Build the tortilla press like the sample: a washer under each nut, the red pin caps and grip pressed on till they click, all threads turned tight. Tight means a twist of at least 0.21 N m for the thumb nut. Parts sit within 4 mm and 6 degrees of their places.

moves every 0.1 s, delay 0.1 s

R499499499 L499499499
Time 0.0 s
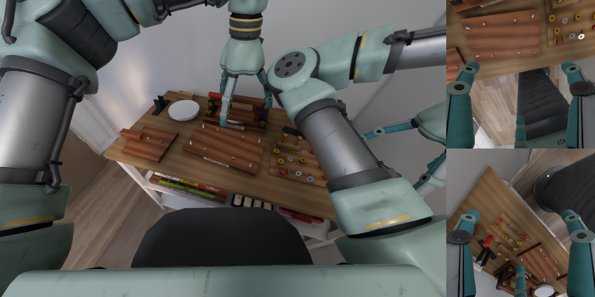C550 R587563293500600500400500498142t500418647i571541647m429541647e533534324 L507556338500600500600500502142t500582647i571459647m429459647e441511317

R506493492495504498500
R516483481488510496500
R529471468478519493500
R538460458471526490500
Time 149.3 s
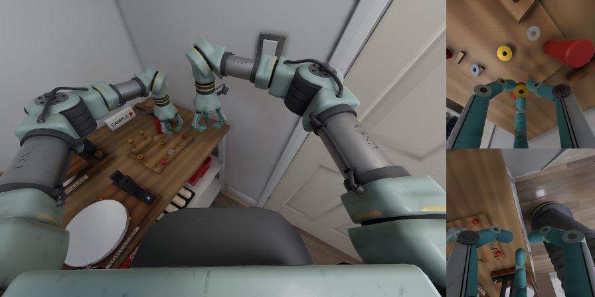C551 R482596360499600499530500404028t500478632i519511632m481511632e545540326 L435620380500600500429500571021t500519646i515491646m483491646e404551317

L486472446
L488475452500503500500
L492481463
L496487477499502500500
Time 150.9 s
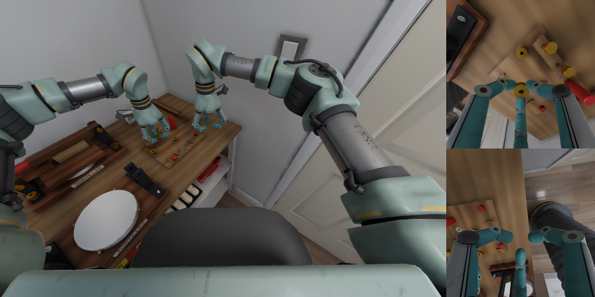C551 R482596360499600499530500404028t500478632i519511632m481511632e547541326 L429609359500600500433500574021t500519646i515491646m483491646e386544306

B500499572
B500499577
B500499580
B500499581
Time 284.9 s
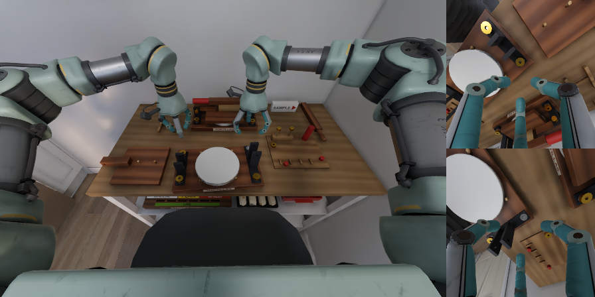C551 R522595358502600496588500547092t500445648i547527648m453527648e579529320 L456594353501600499401501516040t500528646i525486647m476486646e398538313

Rt500480498i518511498m482510498
Rt500492498
hold
R502498498500499500500t500505500i497498500m503498500
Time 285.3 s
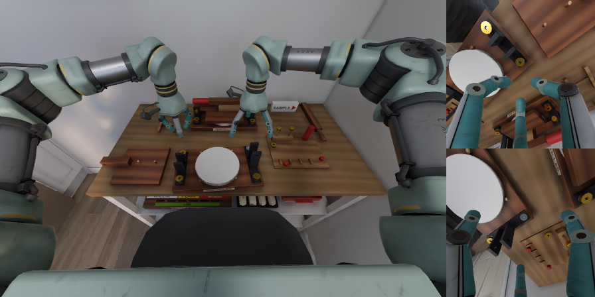C551 R522595358502600496588500547142t500418647i571541647m429541647e579529320 L456594353501600499401501516040t500528646i525486647m476486646e398538313

R508498500500496500500t500515500i490494500m510494500
R516498502500493501500t500513500
R522498505501490501500t500509499i491495499m509495499
R525498506501489501500t500505499i491495499m509495499
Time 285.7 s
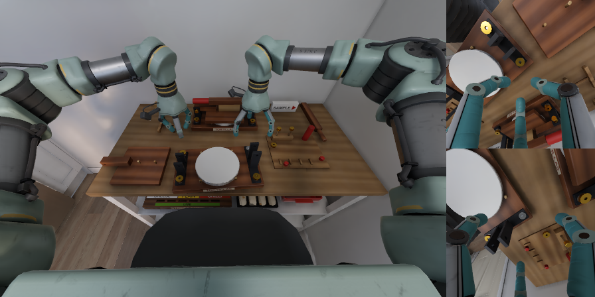C551 R524595358502600496586500551124t500432647i561535647m439535647e581529320 L456594353501600499401501516040t500528646i525486647m476486646e398538313

R526498506501488501500i491495500m509495500
R526498505501488501500t500504500i490494500m510494500
R526499505501488501500t500506500i489494500m511494500
R526499505501488500500t500508500i490494500m510494500
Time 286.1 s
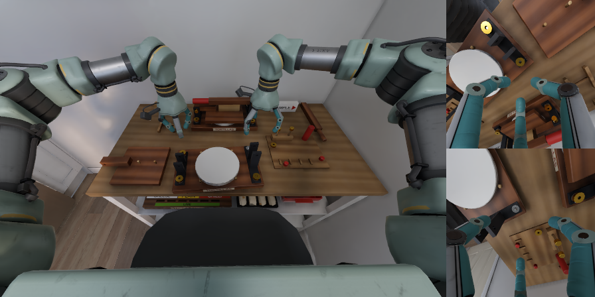C551 R532594361501600497579501562104t500437647i551529647m450529647e586528318 L456594353501600499401501516040t500528646i525486647m476486646e398538313

R526499506501488500500t500508500i490494500m510494500
R526498506501488500500t500508500i490494500m510494500
R526499506500488501500t500508500i490494500m510494500
R525499506500488501500t500508500i490494500m511494500
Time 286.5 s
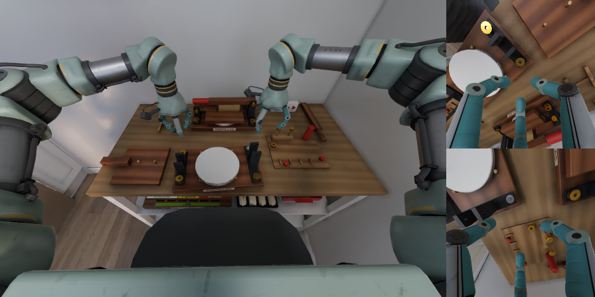C551 R540595363501600498570501571079t500447647i539522647m462522647e591528315 L456594353501600499401501516040t500528646i525486647m476486646e398538313

R524502506501488501500t500510500i490494500m511494500
R523506505501489500500t500512500i489494500m511494500
R520512504501490500500t500512500i491495500m505497500
R518516503501492500500t500512500i495497500m505497500
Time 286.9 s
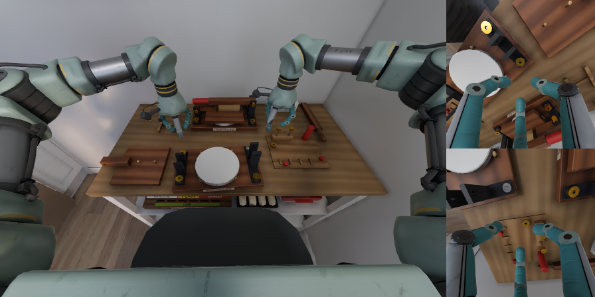C551 R548596365500600499561501579052t500459647i527515647m474515647e595528313 L456594353501600499401501516040t500528646i525486647m476486646e398538313

R515519503501493500500t500512500i497498500
R514521503500494500500t500501500i497498499m504498499
R513522503500494500500t500503498i492496497m508495497
R512522502500494500500t500501500i499500500m501499500
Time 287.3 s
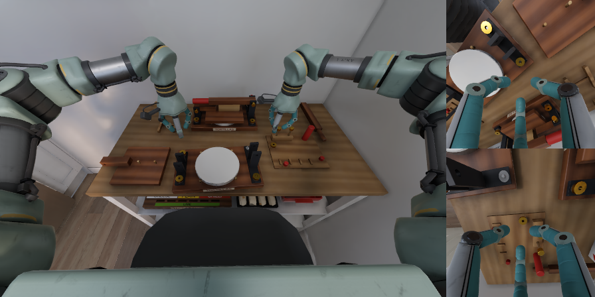C551 R552602367500600499554501584039t500469647i522513646m478513646e597532313 L456594353501600499401501516040t500528646i525486647m476486646e398538313

R510522501501495500500t500506499i497498499m503498499
R509521501501496500500t500506499i497498499m504498499
R507520500501497500500t500501501i503501501m497502501
R505519500t500500501
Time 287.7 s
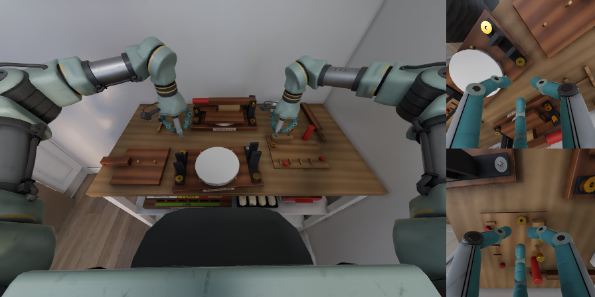C551 R556609367500600500550500587028t500475645i518510645m482510645e599536312 L456594353501600499401501516040t500528646i525486647m476486646e398538313

R503518500
R501518499500499500500
R500518499i501501500
R500518498
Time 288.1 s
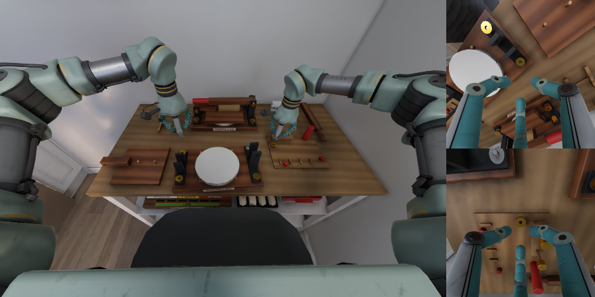C551 R557615368500600500548500588035t500474646i522512647m478513647e599539313 L456594353501600499401501516040t500528646i525486647m476486646e398538313

R500518498
R500518498
R500518499
R499517499
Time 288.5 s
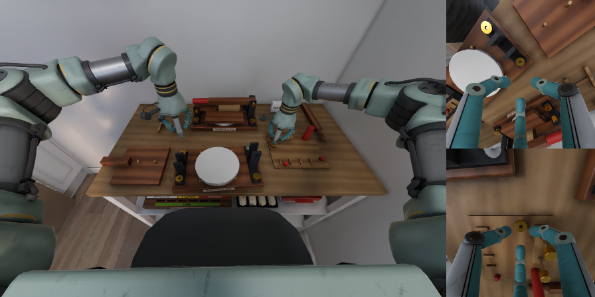C551 R557621368500600500548500588036t500474646i522513646m478513647e599543313 L456594353501600499401501516040t500528646i525486647m476486646e398538313

R499512499
hold
hold
R500499499
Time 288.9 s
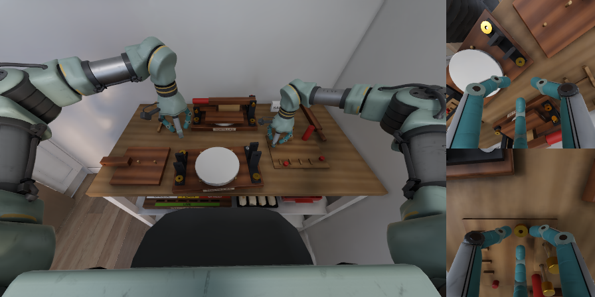C551 R557625368500600499548500588036t500474646i522513646m478513647e599546314 L456594353501600499401501516040t500528646i525486647m476486646e398538313

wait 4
R499498499
hold
hold
R499503499e498508501
R499509499
R500514499
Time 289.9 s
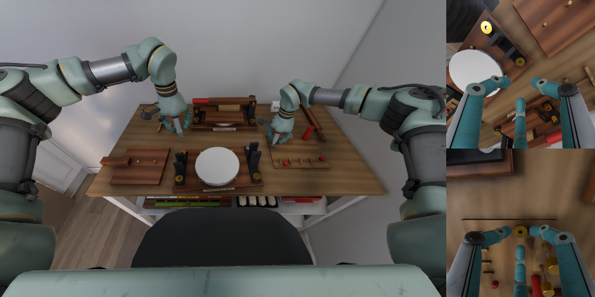C551 R556626368500600500548500588036t500474646i522513646m478513647e598546314 L456594353501600499401501516040t500528646i525486647m476486646e398538313

R500516499
R499511499501500500500
hold
hold
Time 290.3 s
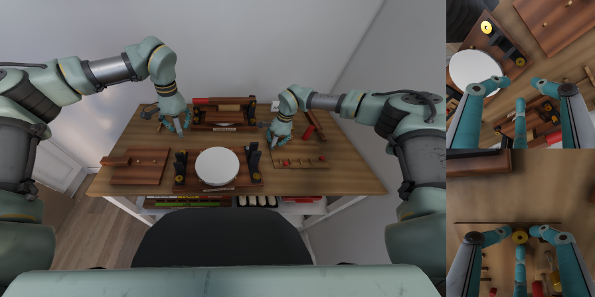C551 R556630368500600500548500588036t500474646i522513646m478513647e598550314 L456593353501600499401501516040t500528646i525486647m476486646e398538313

hold
hold
Rt500504500i497498500m504498500
Rt500505500i496498500
Ri496498500m504498500
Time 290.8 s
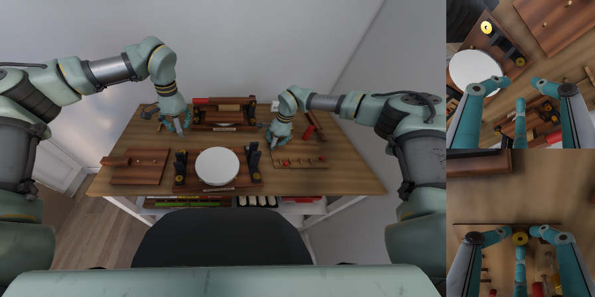C551 R556631368500600500548500588035t500474646i522513646m478513647e598550314 L456593353501600499401501516040t500528646i525486647m476486646e398538313

Rt500505500i496498500m505497500
Rt500505500i496498500
Rt500501500i499500500m501499500
Rt500504498i494496497m506496497
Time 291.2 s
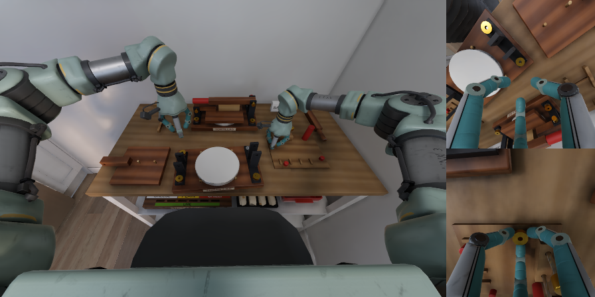C551 R556631368500600500548500588024t500480647i518510647m483510647e598550314 L456593353501600499401501516040t500528646i525486647m476486646e398538313

Rt500509495i488493493m513493492
Rt500512494i485491491m516491490
Rt500510495i488493494m513493493
Rt500507497i491495496m509494496
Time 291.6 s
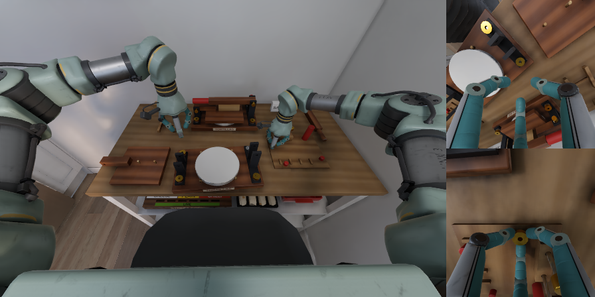C551 R556631368500600500548500588021t500481646i516509645m484510646e598550314 L456593353501600499401501516040t500528646i525486647m476486646e398538313

Rm508494496
hold
hold
R500492499
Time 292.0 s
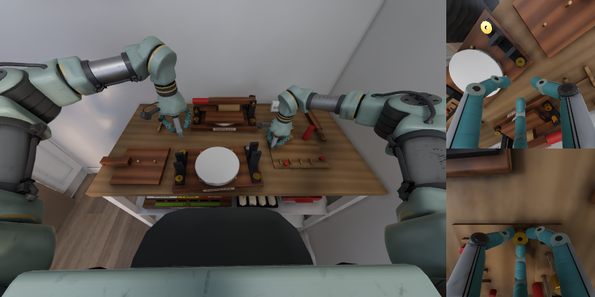C551 R556631368500600500548500588022t500481646i516509646m484510646e598550314 L456593353501600499401501516040t500528646i525486647m476486646e398538313

R500483499
R500467499
R498453498
R490442496
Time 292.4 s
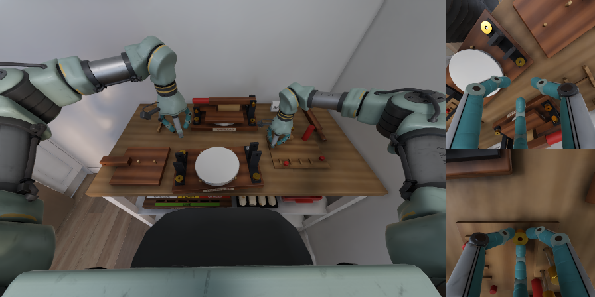C551 R556627368500600500548500588022t500481646i516509646m484509646e599548314 L456593353501600499401501516040t500528646i525486647m476486646e398538313

R478439492500501500500
R461445486
R447454482
R438461479t500509496i490494495m509493495
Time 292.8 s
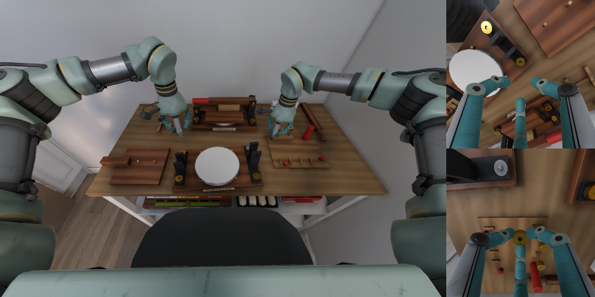C551 R551610367500600501549499587022t500481646i516509646m484509646e597537313 L456593353501600499401501516040t500528646i525486647m476486646e397538313

R435468478499501500500t500510496i489493495m511492494
R442485480t500508496i490494495m509493495
R454505484t500508497i491495496
R471529489
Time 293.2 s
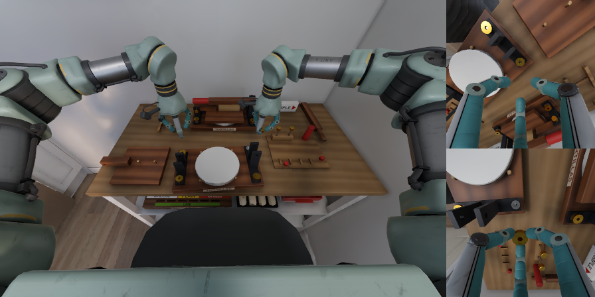C551 R532599360500600500549500587021t500481646i516509646m484509646e588531317 L456593353501600499401501516040t500528646i525486647m476486646e398538313

R486545494
R495550497
R499545498
R500530498
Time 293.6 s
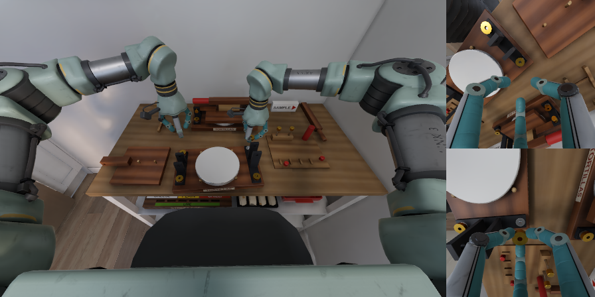C551 R525611358500600500549500587022t500480646i516509646m484509646e584538320 L456594353501600499401501516040t500528646i525486647m476486646e398538313

R501516498501500500500
hold
hold
R500499499
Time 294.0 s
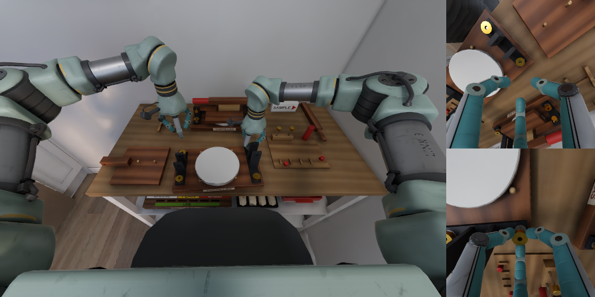C551 R525618358500600500550500587022t500480646i516509646m484509646e584543321 L456593353501600499401501516040t500528646i525486647m476486646e398538313

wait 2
R500500499
R500502499
R500504499
R500505499
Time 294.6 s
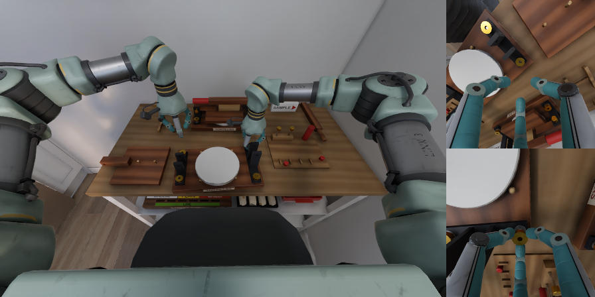C551 R525619358500600500550500587022t500480646i516509646m484509646e583543321 L456593353501600499401501516040t500528646i525486647m476486646e398538313

R501505499t500509496i492494496m508493496
R501505499
R501505499
R500505499
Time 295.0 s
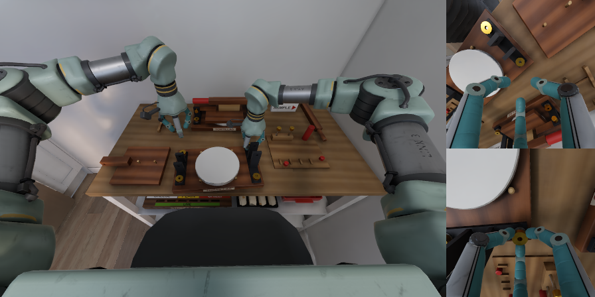C551 R525621358500600500549500587022t500480646i516509646m483509646e583544321 L456593353501600499401501516040t500528646i525486647m476486646e398538313

Ri491494496m510493495
R500498499t500510495i490493495m511492494
R501498499t500511495i489493494m512492493
hold
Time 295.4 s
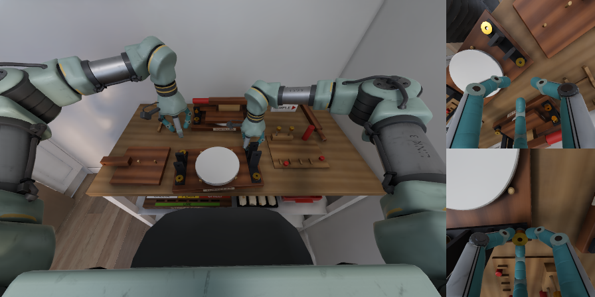C550 R525621358500600500550500587021t500481646i516509646m484509646e583545322 L456593353501600499401501516040t500528646i525486647m476486646e398538314

hold
hold
hold
R501499499500514500500t500512494i488492493m513491492
R501499499500528500500t500520489i478486486m523485485
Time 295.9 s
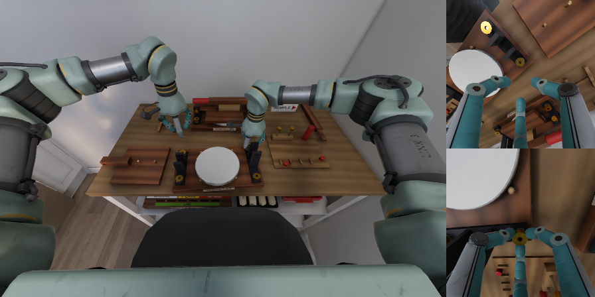C551 R525621358500600500550500587021t500481646i516509645m484509646e583544321 L456594353501600499401501516040t500528646i525486647m476486646e398538313

R501499499500540500500t500526485i472483480m529482479
R501499499501546500500i471483479
R500499499501548500500m527481479
R501499499500547500500t500520490i478487486m521485486
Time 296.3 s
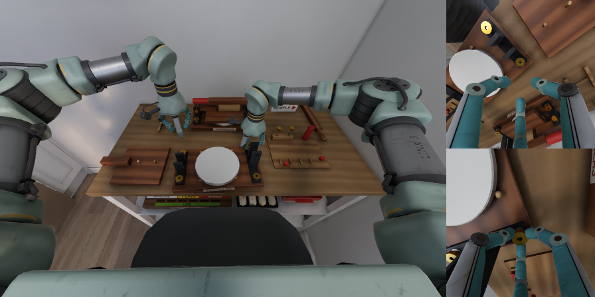C551 R525621358500600500576500565020t500481646i516508645m486509645e584546321 L456593353501600499401501516040t500528646i525486647m476486646e398538313

R501499499500541500500t500507497i492495496m508494496
R502499499500532500500t500499500i501500500m499500500
R503499499500520500500t500498500i502501500m499501500
R504500499t500497500i503502500m498502500
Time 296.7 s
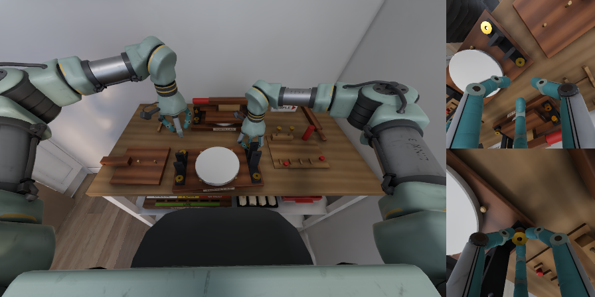C550 R525621358500600500597500525022t500480646i516508645m485510646e584548321 L456593353501600499401501516040t500528646i525486647m476486646e398538313

R505500500500502500500t500497500i503502500m497502500
R505499500t500491500i508505501m491505501
R505499500501497500500t500491500i507505501m491504501
R505498500501497500500t500491500i506505501
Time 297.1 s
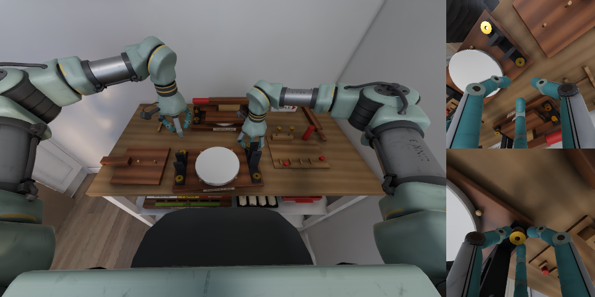C551 R527622358500600500598500518032t500473646i520511646m481512646e585548321 L456594353501600499401501516040t500528646i525486647m476486646e398538313

R505499505t500498500m496502500
R507499512t500502500m498501500
R510499516
R515499516
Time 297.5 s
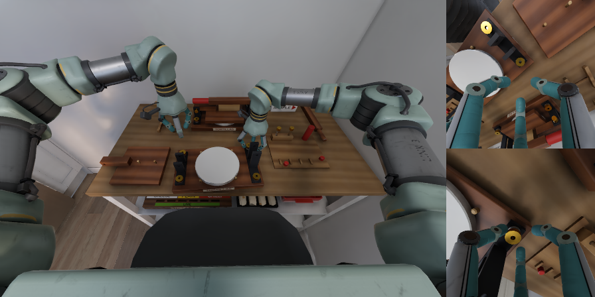C551 R528622360500600501598500520046t500466647i526515647m474515647e586548320 L456593353501600499401501516040t500528646i525486647m476486646e398538313

R520499511t500504500i501500500
R524499503500500500500
R523499492t500505499
R518498483
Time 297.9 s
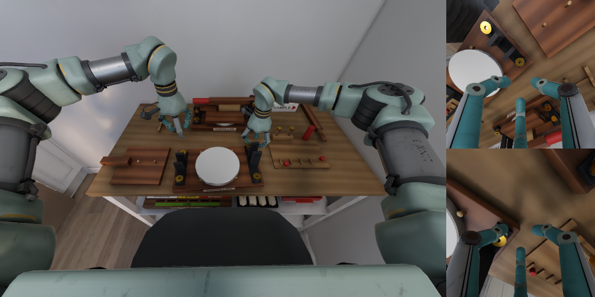C551 R533622364500600501598500520046t500468647i527515647m474515647e588548320 L456594353501600499401501516040t500528646i525486647m476486646e398538313

R511499477
R502499474
R493499475t500498500
R485499481t500497501
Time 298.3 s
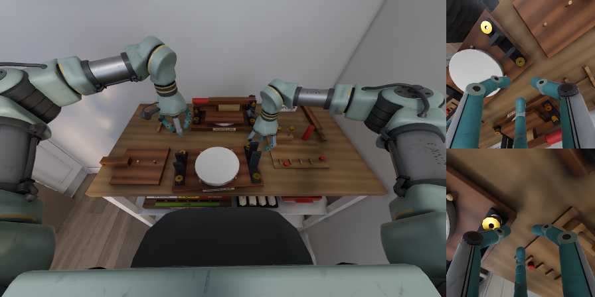C551 R538622359500600501598500520043t500472646i527515647m474515647e593547317 L456593353501600499401501516040t500528646i525486647m476486646e397538313

R479499490
R477499499t500496501
R479499508t500495501
R483498514
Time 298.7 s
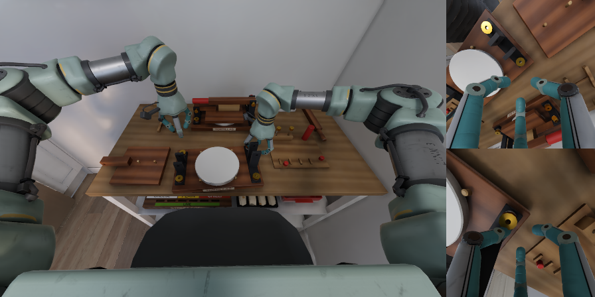C550 R533622355500600500598500520043t500472646i527515647m474515647e591548318 L456593353501600499401501516040t500528646i525486647m476486646e398538313

R489498521t500495501
R496499523
R505499521t500501500
R513499517t500503500
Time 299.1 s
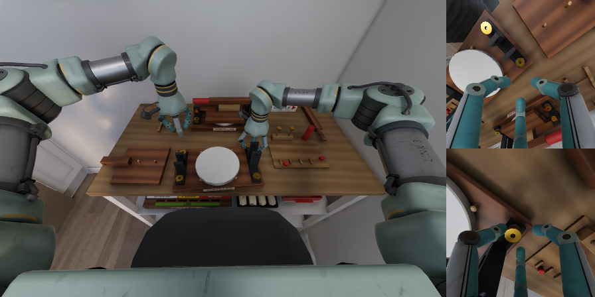C550 R529622360500600500598500521048t500465647i527515647m474515647e586548321 L456594353501600499401501516040t500528646i525486647m476486646e398538313

R520498509t500503500
R524498502t500504499
R522498492t500504499
R518499484
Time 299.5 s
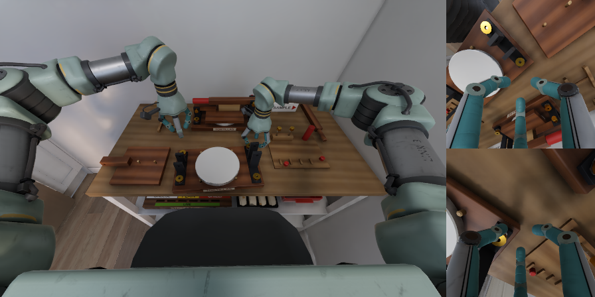C551 R533622364500600501598500520048t500466648i527515647m474515647e587548320 L456594353501600499401501517040t500528646i525486647m476486646e398538313

R511499476t500504499
R503500473
R493499475t500499500
R484499481t500497501
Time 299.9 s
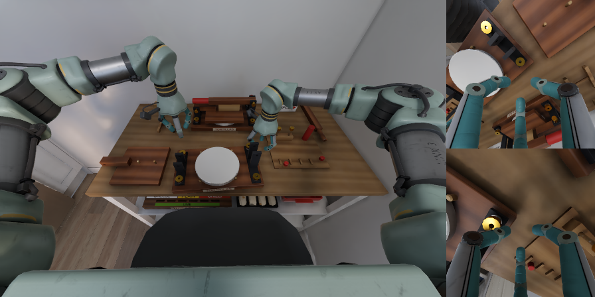C551 R538622359500600501598500520043t500472646i527515647m474515647e593547317 L456593353501600499401501516040t500528646i525486647m476486646e397538313

R479499490
R477499499t500496501
R480499508t500496501
R483499513t500495501
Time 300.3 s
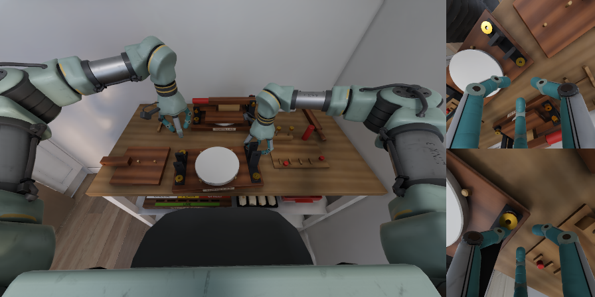C550 R533622355500600500598500520043t500472646i527515647m474515647e591548318 L456593353501600499401501516040t500528646i525486647m476486646e398538313

R489498514t500495501
hold
hold
Rt500502500
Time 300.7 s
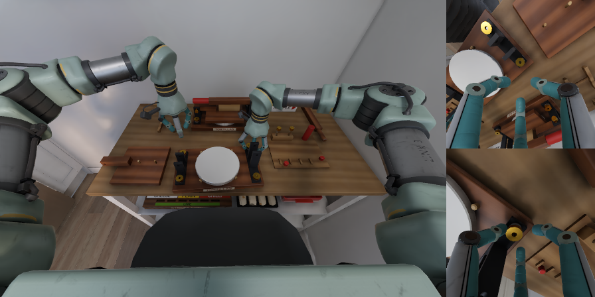C550 R529622358500600500598500521048t500466647i527515647m474515647e587548320 L456594353501600499401501516040t500528646i525486647m476486646e398538313

hold
Rt500503500
Rt500504499
Rt500505499
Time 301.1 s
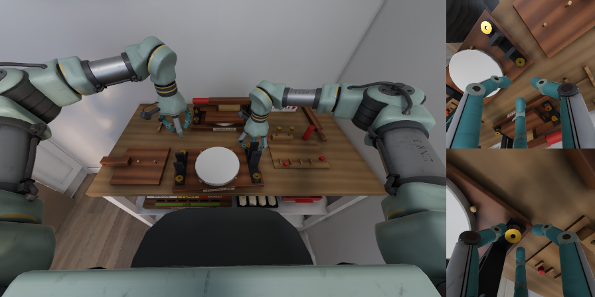C551 R529622358500600501598500520048t500466648i527515647m474515647e587548320 L456593353501600499401501517040t500528646i525486647m476486646e398538313

R501499503
R501498509499500500500t500505499
R505498514t500505498
R510498516t500506498
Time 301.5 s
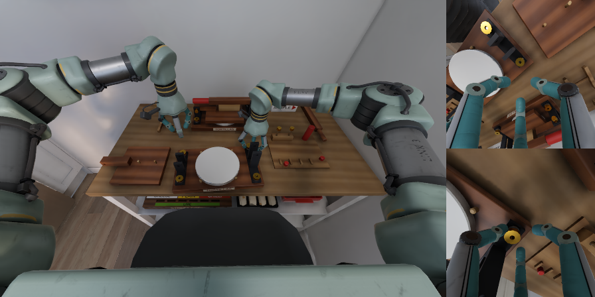C551 R528622360500600500598500520047t500467647i527515647m474515647e586548320 L456593353501600499401501516040t500528646i525486647m476486646e398538313

R517499513500501500500
R523499508
R525499498t500506498
R523499488t500506499
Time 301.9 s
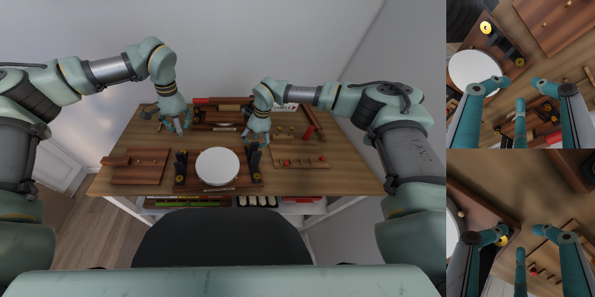C551 R533622364500600500598500520046t500469646i527515647m474515647e586548320 L456594353501600499401501516040t500528646i525486647m476486646e398538313

R516498479t500504499
R508499474t500501500e517505492
R498498476t500497501
R488499479t500496501
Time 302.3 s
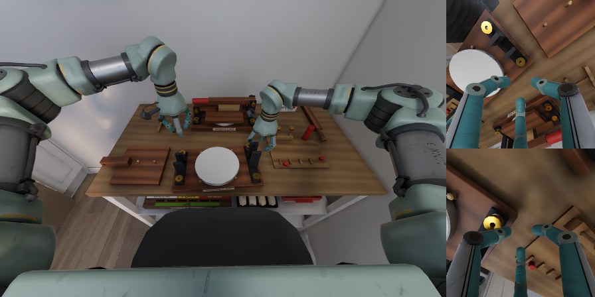C551 R537622359500600500598500519042t500474645i527515647m474515647e592548317 L456594353501600499401501517040t500528646i525486647m476486646e397538313

R482499486t500496501
R478500494t500496501
R479499503t500496501
R481499511t500495501
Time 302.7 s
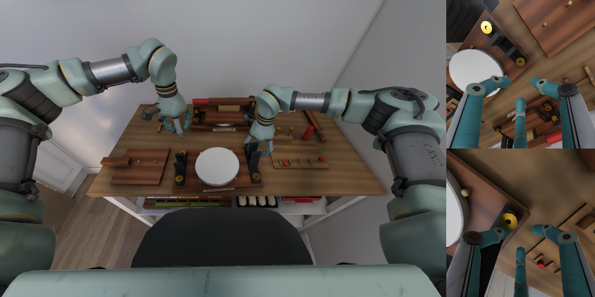C550 R533623355500600500598500519043t500472646i527515647m474515647e592549318 L456594353501600499401501516040t500528646i525486647m476486646e397538313

R486498517
R492498523t500496501
R500499523
R509499520t500502500
